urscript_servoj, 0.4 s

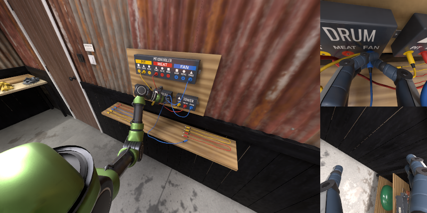R joints 6 -40 132 18 -63 27, 382 -244 738, 85 -24 -47, 23 -63 74, 126, tips 0 -75 146, 12 74 147, -12 74 147. L joints 22 44 94 66 -101 78, 746 317 1085, 77 -17 -61, -15 -98 8, 0, tips 0 3 141, 12 2 141, -12 -15 148. Torso joints 491. Base. Head 27 34. Camera 110 42 1515, 73 38 -57, 46 -89 0
servoj([0.1077, -0.7054, 2.3045, 0.3102, -1.0988, 0.4758]) # right
rq_move(0) # right
set_thumb([0.000, -0.075, 0.146]) # right
set_index([0.012, 0.074, 0.147]) # right
set_middle([-0.012, 0.074, 0.147]) # right
servoj([0.3846, 0.7608, 1.6459, 1.1469, -1.7663, 1.3606]) # left
rq_move(255) # left
set_thumb([0.000, 0.003, 0.141]) # left
set_index([0.012, 0.002, 0.141]) # left
set_middle([-0.012, -0.015, 0.148]) # left
set_torso([0.491])
set_base([0.000, 0.000, 0.0000])
set_head([0.4784, 0.6001])

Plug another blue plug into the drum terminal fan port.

servoj([0.1071, -0.7014, 2.3019, 0.3093, -1.1014, 0.4774]) # right
servoj([0.3718, 0.7753, 1.5986, 1.1343, -1.7440, 1.3307]) # left
set_thumb([0.000, -0.021, 0.124]) # left
set_index([0.012, 0.018, 0.132]) # left
set_middle([-0.012, 0.017, 0.131]) # left
